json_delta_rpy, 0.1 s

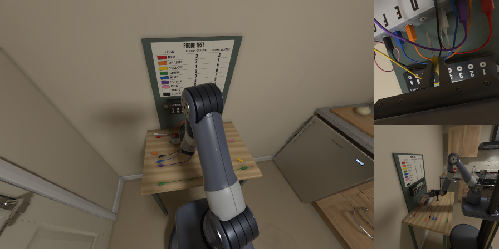R 585 44 1014, 93 -20 -31, 21 98 -1, 12. Base. Head -8 45. Camera 22 142 1609, 70 -10 -71, -14 -99 0

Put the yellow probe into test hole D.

{"arm": {"position": {"x": 0.1, "y": 0.2, "z": -2.0}, "grip": 0.00}}
